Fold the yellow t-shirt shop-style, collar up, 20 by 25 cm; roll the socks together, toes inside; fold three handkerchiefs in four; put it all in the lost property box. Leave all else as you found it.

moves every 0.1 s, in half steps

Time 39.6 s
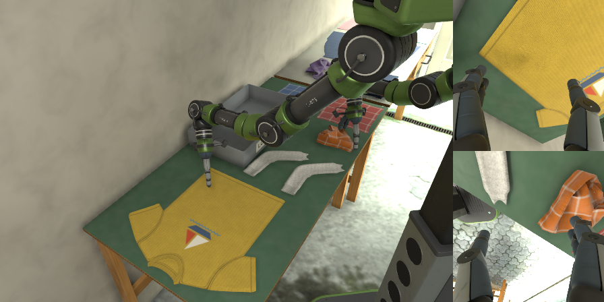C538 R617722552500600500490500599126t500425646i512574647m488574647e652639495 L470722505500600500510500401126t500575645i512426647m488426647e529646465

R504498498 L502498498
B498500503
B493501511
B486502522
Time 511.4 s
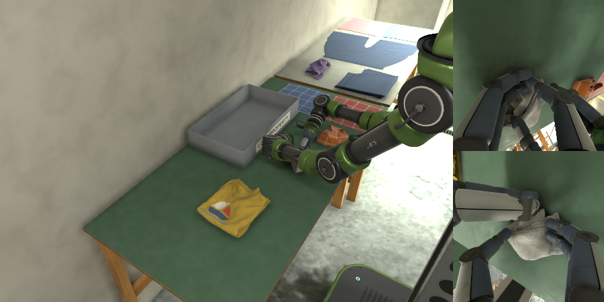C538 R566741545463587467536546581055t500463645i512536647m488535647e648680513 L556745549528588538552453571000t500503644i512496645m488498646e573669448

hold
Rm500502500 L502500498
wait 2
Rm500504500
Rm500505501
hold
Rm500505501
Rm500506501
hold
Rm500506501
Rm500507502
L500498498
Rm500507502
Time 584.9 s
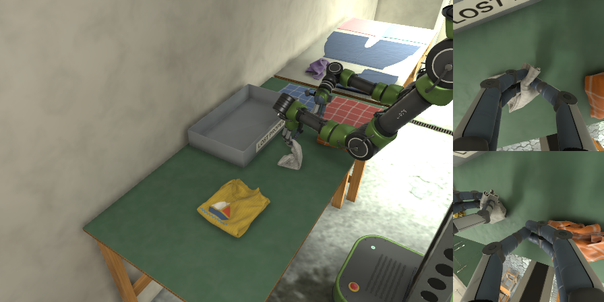C538 R586722580474590465553544572000t500495645i512504646m488505646e676680555 L559732560496599512585497552000t500508645i512492646m488491646e605675478

L512466466517492504500
L514470466517494504500
L514472466515494504500
L516476466515494504500
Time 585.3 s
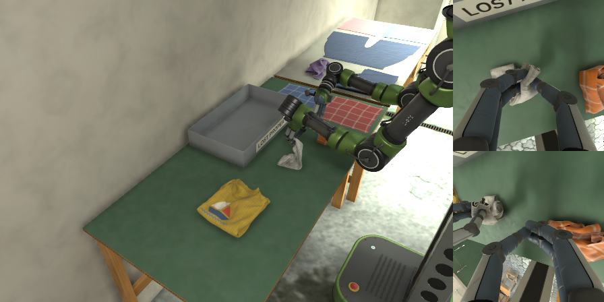C538 R586722580474590465553544572000t500495645i512504646m488505646e676680555 L561726555492597522583494556000t500508645i512492646m488491646e610679470

L516478466517494504500
L517482463517492504500
L516486466516494502500
L513490474
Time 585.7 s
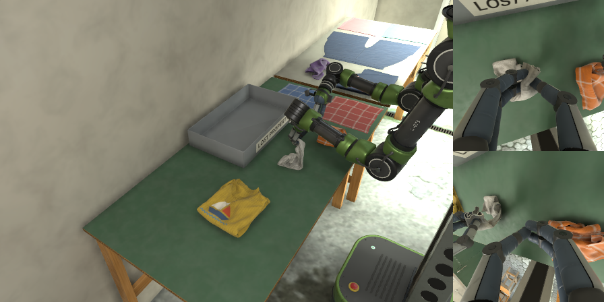C538 R586722580474590465553544572000t500495645i512504646m488505646e675680555 L563723549489595531581490558000t500508645i512492646m488492646e617682462

L506494485506498501500
hold
hold
L502500500
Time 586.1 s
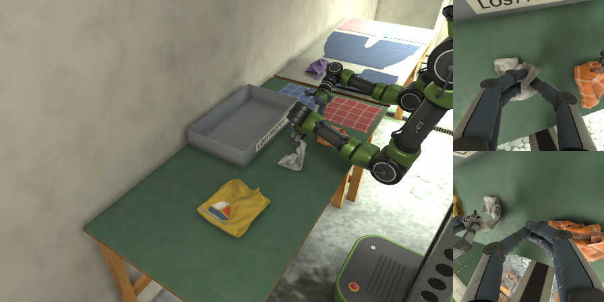C538 R586722580474590465553544572000t500495645i512504646m488505646e675680555 L564722548489594533580489559000t500508645i512492646m488492646e619683460

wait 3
L502500498
hold
hold
R502498500
L502500498
hold
